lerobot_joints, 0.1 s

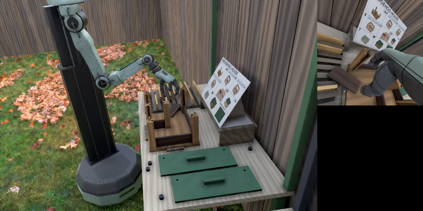R joints -53 7 111 -17 -83 21, 433 393 170, 3 -2 -100, 89 46 2, 78, tips 19 8 148, 31 104 150, 8 105 150, -13 49 80. Torso joints 720. Base. Camera 1602 -486 897, -72 48 -49, 60 80 -9
{"j1.pos": -52.8, "j2.pos": 7.1, "j3.pos": 110.7, "j4.pos": -16.8, "j5.pos": -83.5, "j6.pos": 21.4, "grip.pos": 67, "thumb_x.pos": 19.2, "thumb_y.pos": 7.9, "thumb_z.pos": 148.4, "index_x.pos": 30.5, "index_y.pos": 104.3, "index_z.pos": 150.1, "middle_x.pos": 8.2, "middle_y.pos": 105.0, "middle_z.pos": 149.7, "ring_x.pos": -13.3, "ring_y.pos": 48.5, "ring_z.pos": 79.7, "t1.pos": 720.1, "forward.pos": 0.0, "left.pos": 0.0, "turn_left.pos": 0.0}

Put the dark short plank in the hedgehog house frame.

{"j1.pos": -52.8, "j2.pos": 5.3, "j3.pos": 107.3, "j4.pos": -17.2, "j5.pos": -78.1, "j6.pos": 23.3, "grip.pos": 67, "thumb_x.pos": 19.2, "thumb_y.pos": 8.0, "thumb_z.pos": 148.4, "index_x.pos": 30.4, "index_y.pos": 104.3, "index_z.pos": 150.1, "middle_x.pos": 8.7, "middle_y.pos": 104.3, "middle_z.pos": 150.5, "ring_x.pos": -13.3, "ring_y.pos": 48.5, "ring_z.pos": 79.8, "t1.pos": 720.1, "forward.pos": 0.0, "left.pos": 0.0, "turn_left.pos": 0.0}
